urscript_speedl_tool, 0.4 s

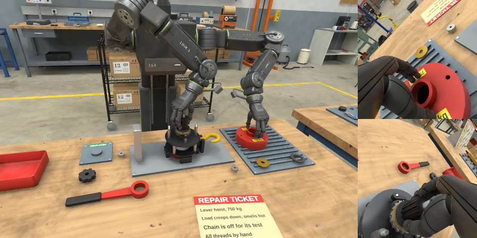R 31 369 633, 0 100 0, -77 0 -64, 29, tips 13 18 104, 21 59 106, 5 59 105, -9 36 47, -18 35 43. L 323 443 720, 0 100 0, -25 0 97, 59, tips 13 -4 105, 20 -75 106, 5 -75 105, -8 -34 56, -18 -33 50. Base. Camera 508, 2 49 87, 100 -4 0

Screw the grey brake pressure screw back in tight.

speedl(in_tool([0.000, -0.001, 0.002, 0.00, -0.01, -1.26]), a=5) # right
rq_move(129) # right
set_thumb([0.001, -0.017, 0.000]) # right
set_index([-0.001, 0.018, 0.001]) # right
set_middle([0.000, 0.018, 0.001]) # right
set_ring([0.001, -0.001, 0.004]) # right
set_little([-0.001, 0.000, 0.002]) # right
speedl(in_tool([0.000, 0.000, 0.000, 0.00, 0.00, 0.00]), a=5) # left
rq_move(67) # left
set_thumb([0.000, 0.000, 0.000]) # left
set_index([0.000, 0.000, 0.000]) # left
set_middle([0.000, 0.000, 0.000]) # left
set_ring([0.000, 0.000, 0.000]) # left
set_little([0.000, 0.000, 0.000]) # left
set_base([0.000, 0.000, 0.000])
